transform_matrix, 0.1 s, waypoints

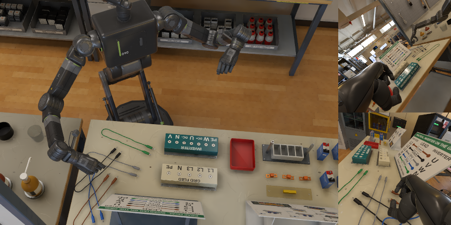R 502 -360 110, -16 36 -92, 83 55 7, 11, tips 17 29 107, 18 65 108, 6 44 74, -10 40 66, -21 39 59. L 362 350 255, 24 -35 -91, -52 74 -42, 10, tips 17 -29 106, 18 -65 107, 6 -43 74, -10 -40 66, -22 -39 59. Base. Camera 1285 -375 1716, -48 23 -85, 42 91 1
right matrix: -0.537 0.829 -0.159 0.502 0.750 0.555 0.359 -0.360 0.386 0.074 -0.920 0.110; gripper: 0.011; thumb: 0.017 0.029 0.107; index: 0.018 0.065 0.108; middle: 0.006 0.044 0.074; ring: -0.010 0.040 0.066; little: -0.021 0.039 0.059
left matrix: -0.823 -0.517 0.235 0.362 -0.568 0.745 -0.350 0.350 0.006 -0.421 -0.907 0.255; gripper: 0.010; thumb: 0.017 -0.029 0.106; index: 0.018 -0.065 0.107; middle: 0.006 -0.043 0.074; ring: -0.010 -0.040 0.066; little: -0.022 -0.039 0.059
base: 0.000 0.000 0.000

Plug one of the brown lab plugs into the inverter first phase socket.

right matrix: -0.471 0.856 -0.212 0.530 0.775 0.517 0.364 -0.360 0.422 0.007 -0.907 0.054; thumb: 0.017 0.028 0.107; index: 0.017 0.065 0.108; little: -0.022 0.039 0.060
left matrix: -0.818 -0.522 0.240 0.362 -0.575 0.740 -0.350 0.350 0.005 -0.425 -0.905 0.255; gripper: 0.011; index: 0.017 -0.064 0.108; middle: 0.006 -0.044 0.074; little: -0.022 -0.039 0.060
base: 0.000 -0.001 0.000
